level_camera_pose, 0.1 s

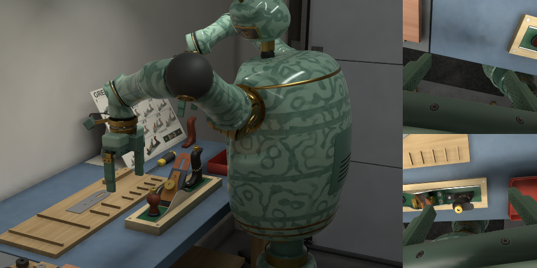R -42 485 1815, -16 99 -2, 33 7 94, 110. L -181 528 1334, 1 100 -1, 45 1 89, 110. Base. Camera 1616, 0 30 95, 100 0 0
R489621704484599498533507594110 L455632584501600499545501589110 B500500500

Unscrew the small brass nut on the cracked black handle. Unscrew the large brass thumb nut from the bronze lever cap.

R496622706495600501542502591110 L455632583501600499545501589110
